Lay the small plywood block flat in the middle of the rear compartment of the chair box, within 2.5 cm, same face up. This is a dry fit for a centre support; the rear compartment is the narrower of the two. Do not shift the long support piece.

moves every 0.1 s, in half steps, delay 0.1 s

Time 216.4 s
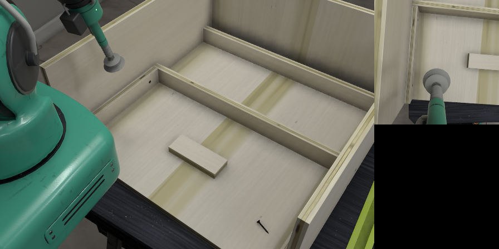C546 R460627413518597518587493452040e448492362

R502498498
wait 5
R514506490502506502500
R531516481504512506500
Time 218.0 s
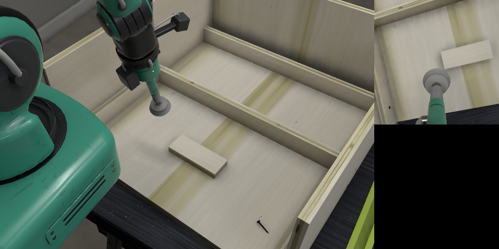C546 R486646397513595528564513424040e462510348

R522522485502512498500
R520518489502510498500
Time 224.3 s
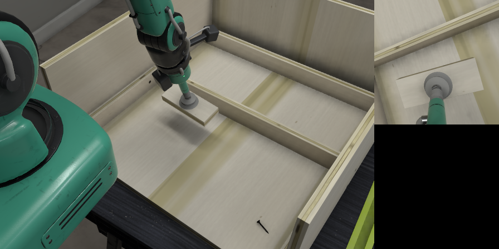C546 R499658419517593532558517421000e471524365

R504500500504500498500
hold
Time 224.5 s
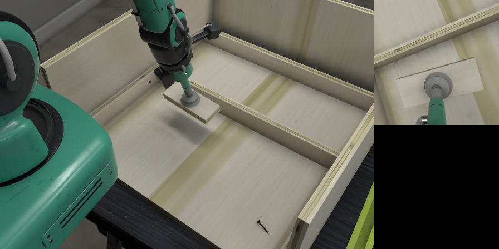C546 R499658419518593533559517421000e471524365

hold
hold
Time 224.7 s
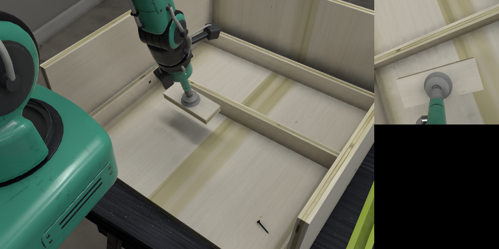C546 R499658419518593533559517421000e471524365

hold
R504504504
R504504506
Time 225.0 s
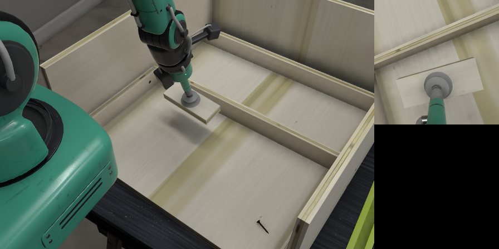C546 R499658419518593533559517421000e471525365

hold
hold
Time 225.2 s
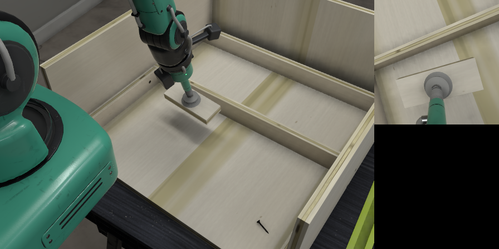C546 R500658419518593533559517421000e471525365

R518498509500502500500
R537496521
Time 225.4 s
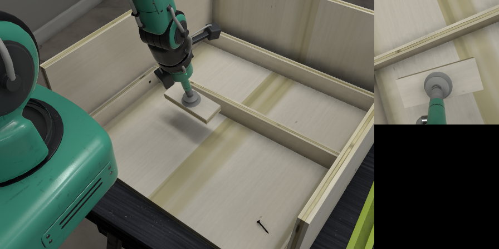C546 R501658420518593533558517420000e472525365

R555496532498504500500
R569496538496506502500
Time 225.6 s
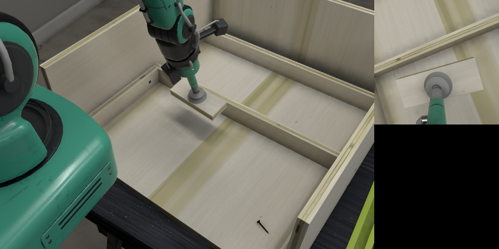C546 R506658424518593531557516419000e474526367

R580496543494506502500
R590500549494506502500
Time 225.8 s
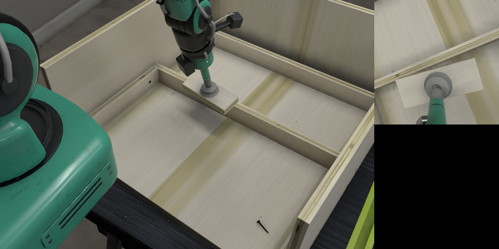C546 R515657429517594528555514418000e478529370

R596510551494504502500
R596518553496504502500
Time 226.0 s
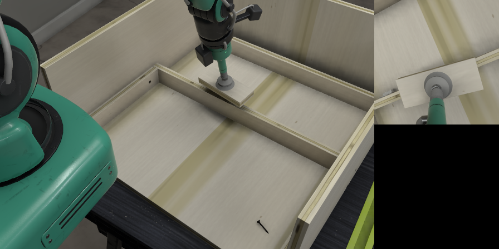C546 R525658434516596524553512416000e484535373

R588530549498502502500
R578540543498500504500
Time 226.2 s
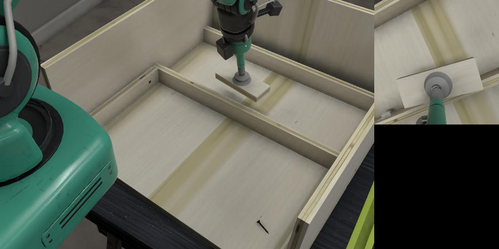C546 R534661440515596522552511416000e489544377

R563550536500500504500
R549556528500500502500
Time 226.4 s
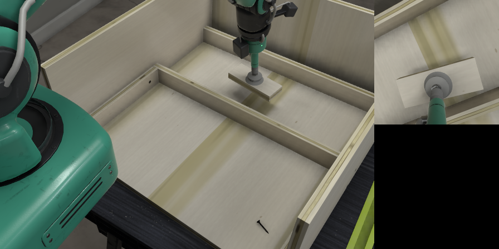C546 R541665444512597521552512415000e493555379

R535556521500498502500
R525550515
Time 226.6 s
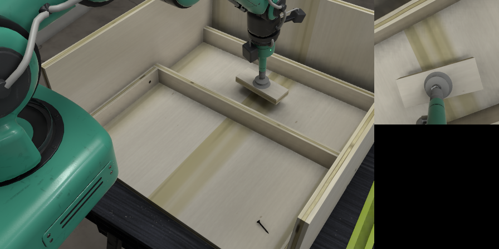C546 R545671446511598519552511416000e495565380

R516542509502500500500
R510532506500500500500
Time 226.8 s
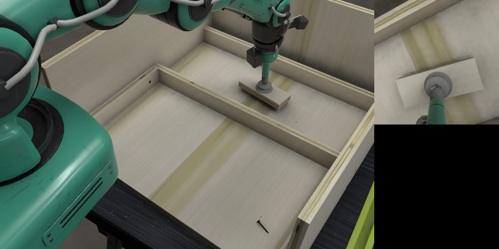C546 R547676447510598519552511416000e496572380

R506520504
Re508482510
